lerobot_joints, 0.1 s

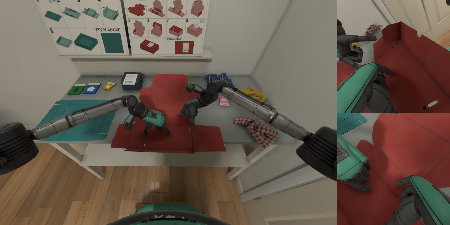R joints 55 36 -62 83 75 -69 27, 484 -83 861, -51 24 -83, 84 36 -41, 72, tips 15 -12 123, 16 105 123, 6 44 75, -10 40 66, -21 39 59. L joints 59 37 -79 83 96 -53 -60, 459 56 813, 1 0 -100, 3 100 0, 72, tips 15 13 122, 15 -105 124, 6 -44 75, -10 -41 66, -21 -39 59. Torso joints 308. Base. Head 0 45. Camera 105 0 1362, 66 0 -75, 0 -100 0
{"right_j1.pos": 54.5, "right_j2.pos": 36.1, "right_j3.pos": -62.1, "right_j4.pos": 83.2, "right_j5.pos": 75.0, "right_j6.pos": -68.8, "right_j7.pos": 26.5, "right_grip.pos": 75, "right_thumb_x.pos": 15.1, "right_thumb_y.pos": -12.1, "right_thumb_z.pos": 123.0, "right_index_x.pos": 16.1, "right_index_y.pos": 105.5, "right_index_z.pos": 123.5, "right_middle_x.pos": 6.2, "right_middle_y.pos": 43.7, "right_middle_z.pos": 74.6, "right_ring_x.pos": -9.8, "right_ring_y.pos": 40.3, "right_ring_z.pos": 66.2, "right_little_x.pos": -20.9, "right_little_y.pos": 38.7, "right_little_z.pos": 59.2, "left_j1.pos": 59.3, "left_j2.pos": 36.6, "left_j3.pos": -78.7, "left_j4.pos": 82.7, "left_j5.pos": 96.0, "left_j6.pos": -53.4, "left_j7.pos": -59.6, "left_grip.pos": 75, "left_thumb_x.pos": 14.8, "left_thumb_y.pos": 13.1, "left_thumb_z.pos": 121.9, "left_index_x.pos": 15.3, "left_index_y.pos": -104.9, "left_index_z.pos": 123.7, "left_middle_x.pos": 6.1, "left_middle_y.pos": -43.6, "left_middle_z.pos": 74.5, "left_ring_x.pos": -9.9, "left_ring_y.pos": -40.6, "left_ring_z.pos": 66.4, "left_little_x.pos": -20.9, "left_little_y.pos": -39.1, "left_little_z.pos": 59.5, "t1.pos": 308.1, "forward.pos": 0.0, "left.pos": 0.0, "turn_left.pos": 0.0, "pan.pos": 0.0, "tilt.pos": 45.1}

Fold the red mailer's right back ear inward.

{"right_j1.pos": 54.8, "right_j2.pos": 35.3, "right_j3.pos": -62.1, "right_j4.pos": 81.7, "right_j5.pos": 75.2, "right_j6.pos": -68.8, "right_j7.pos": 25.8, "right_grip.pos": 75, "right_thumb_x.pos": 15.5, "right_thumb_y.pos": -12.3, "right_thumb_z.pos": 122.8, "right_index_x.pos": 15.6, "right_index_y.pos": 107.4, "right_index_z.pos": 123.5, "right_middle_x.pos": 6.2, "right_middle_y.pos": 43.7, "right_middle_z.pos": 74.7, "right_ring_x.pos": -9.9, "right_ring_y.pos": 40.4, "right_ring_z.pos": 66.0, "right_little_x.pos": -20.6, "right_little_y.pos": 38.8, "right_little_z.pos": 59.1, "left_j1.pos": 58.7, "left_j2.pos": 35.6, "left_j3.pos": -79.4, "left_j4.pos": 80.8, "left_j5.pos": 95.8, "left_j6.pos": -53.6, "left_j7.pos": -60.9, "left_grip.pos": 60, "left_thumb_x.pos": 11.5, "left_thumb_y.pos": 6.5, "left_thumb_z.pos": 123.7, "left_index_x.pos": 18.3, "left_index_y.pos": -91.2, "left_index_z.pos": 127.1, "left_middle_x.pos": 6.1, "left_middle_y.pos": -42.9, "left_middle_z.pos": 74.6, "left_ring_x.pos": -9.9, "left_ring_y.pos": -40.7, "left_ring_z.pos": 66.5, "left_little_x.pos": -21.3, "left_little_y.pos": -38.3, "left_little_z.pos": 59.6, "t1.pos": 307.4, "forward.pos": 0.1, "left.pos": 0.0, "turn_left.pos": 0.0, "pan.pos": 0.0, "tilt.pos": 45.1}
